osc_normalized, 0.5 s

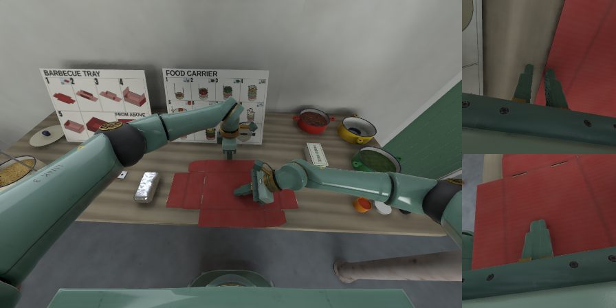R 407 -25 17, 2 78 -62, 100 -2 1, 0. L 565 6 36, 1 1 -100, -100 1 -1, 19. Base. Head 0 52. Camera 172 0 531, 62 0 -78, 0 -100 0

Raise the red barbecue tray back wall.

[0.000, 0.000, 0.000, 0.000, 0.000, 0.000, 1.00, -0.213, 0.002, -0.016, -0.001, 0.078, -0.001, -0.52, 0.000, 0.000, 0.000, 0.000, 0.000]
